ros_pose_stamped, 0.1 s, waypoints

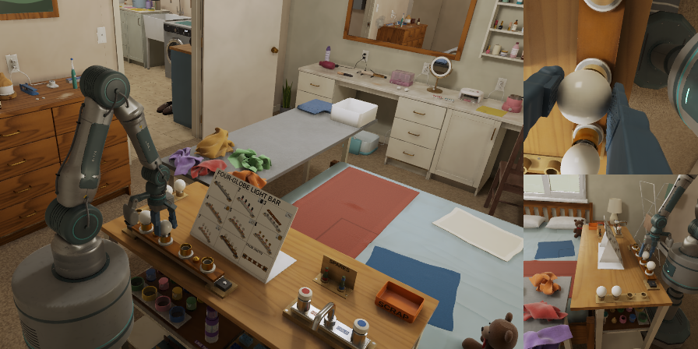R 344 2 908, 0 -1 -100, -99 14 0, 53. Base. Camera -485 -1060 1863, 72 52 -46, 62 -78 7
pose: {position: {x: 0.3440, y: 0.0022, z: 0.9078}, orientation: {x: 0.655, y: -0.755, z: 0.003, w: 0.001}}
gripper: {position: 0.0530}
base: {forward: 0.0000, left: 0.0000, turn_left: 0.000}

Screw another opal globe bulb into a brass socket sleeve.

pose: {position: {x: 0.3511, y: 0.0161, z: 0.9055}, orientation: {x: 0.428, y: -0.904, z: -0.001, w: 0.000}}
gripper: {position: 0.0484}
base: {forward: 0.0001, left: 0.0009, turn_left: 0.000}
